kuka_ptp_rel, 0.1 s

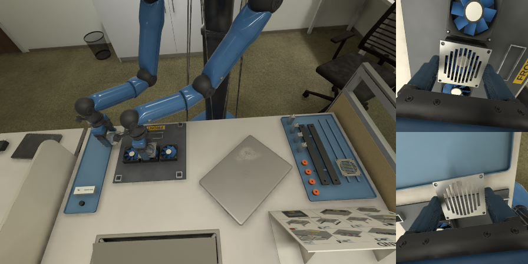R joints 17 19 91 0 -110 -130, 522 -352 827, 0 0 -100, -92 -39 0, 79. L joints -39 38 60 0 -98 151, 524 -143 828, 0 0 -100, -93 -38 0, 79. Torso joints 647. Base. Camera 837 273 1598, -51 -24 -83, -34 94 -6

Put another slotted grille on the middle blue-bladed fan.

R: GRIP(69.2)
L: PTP_REL {A1 0.12, A2 -0.32, A3 -0.21, A4 0.26, A5 0.28, A6 -0.07}
L: GRIP(69.1)
